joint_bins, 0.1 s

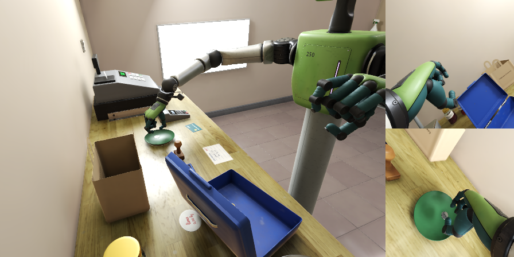R joints 79 54 -90 74 78 -42 14, 683 -365 32, 2 1 -100, 98 20 3, 18, tips 17 24 107, 17 70 108, 6 44 74, -10 41 66, -21 40 59. L joints 80 78 -71 110 -105 14 -163, 611 300 334, 68 -35 -64, -57 30 -76, 24, tips 17 -20 106, 16 -74 108, 6 -44 74, -10 -40 66, -22 -39 60. Camera 959 479 513, -43 -77 -48, -86 51 -5

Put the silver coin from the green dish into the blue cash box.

127 128 128 128 128 129 128 47 128 128 128 128 128 128 128 128 128 128 128 128 128 128 128 128 128 128 128 128 128 128 64 128 128 128 128 128 128 128 128 128 128 128 128 128 128 128
